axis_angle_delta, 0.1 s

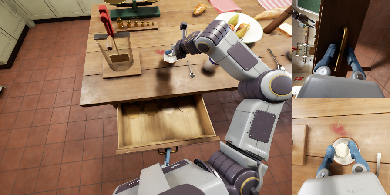R 571 -281 225, 64 5 -76, 7 -100 0, 35. L 103 -101 43, 82 -55 -18, -19 4 -98, 24. Base. Camera 213 -18 625, 34 -11 -93, -32 -95 0

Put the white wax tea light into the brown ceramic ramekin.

right position: -0.4 -0.2 -1.6; gripper: 3.2
left position: 0.0 0.0 0.0; rotation: 0.09 0.42 0.90 0.1
base: 0.0 0.0 0.0
